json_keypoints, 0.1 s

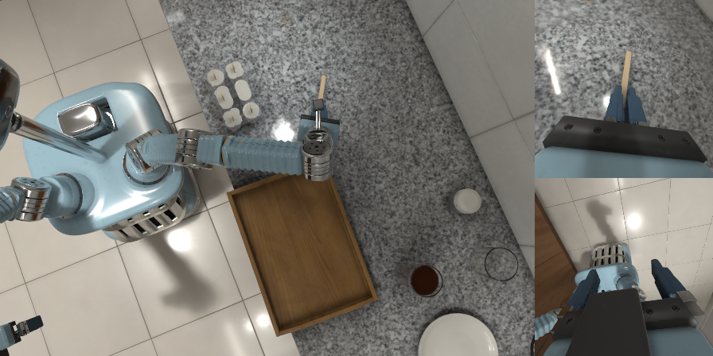R 424 -202 935, 0 0 -100, 0 -100 0, 94. L 193 698 929, -60 37 -71, 52 85 0, 10. Camera 409 459 2004, -10 4 -99, 38 93 0
{"right": {"points": [424.2, -201.7, 1054.6, 424.0, -144.9, 934.5, 424.0, -258.9, 934.7]}, "left": {"points": [264.4, 653.4, 1014.5, 200.7, 710.6, 929.0, 184.9, 684.9, 929.0]}}

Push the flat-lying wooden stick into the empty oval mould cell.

{"right": {"points": [424.2, -201.9, 1054.4, 424.2, -145.0, 934.3, 424.2, -259.0, 934.4]}, "left": {"points": [259.8, 653.4, 1027.2, 193.3, 706.4, 941.9, 182.9, 689.3, 941.8]}}
